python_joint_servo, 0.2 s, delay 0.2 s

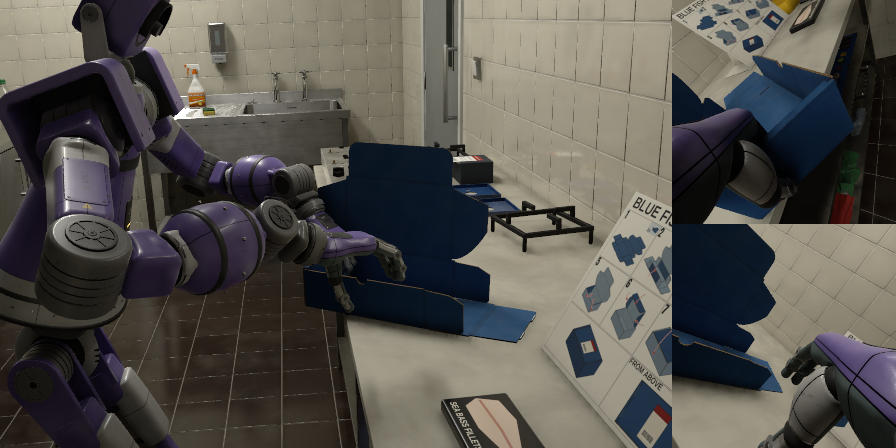R joints 35 70 -39 129 21 -34 48, 456 -191 993, 38 17 -91, 82 38 42, 75, tips 15 1 125, 21 92 125, 4 92 125, -12 93 121. L joints 37 50 -39 118 50 -59 1, 411 140 887, 0 0 -100, -70 71 0, 3, tips 16 -39 124, 18 -58 125, 4 -56 124, -12 -55 120. Torso joints 494. Base. Camera 334 -1279 1420, 6 96 -28, 100 -8 -4
right.servo_j([0.605, 1.230, -0.686, 2.260, 0.363, -0.600, 0.844])
right.gripper.move(0.075)
right.move_thumb(0.015, 0.001, 0.125)
right.move_index(0.021, 0.092, 0.125)
right.move_middle(0.004, 0.092, 0.125)
right.move_ring(-0.012, 0.093, 0.121)
left.servo_j([0.643, 0.867, -0.689, 2.053, 0.873, -1.028, 0.013])
left.gripper.move(0.003)
left.move_thumb(0.016, -0.039, 0.124)
left.move_index(0.018, -0.058, 0.125)
left.move_middle(0.004, -0.056, 0.124)
left.move_ring(-0.012, -0.055, 0.120)
torso.move(0.494)
base.move(0.000, 0.000, 0.000)

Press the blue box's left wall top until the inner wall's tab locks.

right.move_thumb(0.015, 0.002, 0.124)
right.move_index(0.021, 0.091, 0.125)
right.move_ring(-0.013, 0.093, 0.122)
left.servo_j([0.774, 0.890, -0.736, 1.869, 1.239, -1.022, -0.475])
left.gripper.move(0.000)
left.move_thumb(0.016, -0.060, 0.115)
left.move_index(0.020, -0.039, 0.117)
left.move_middle(0.004, -0.052, 0.122)
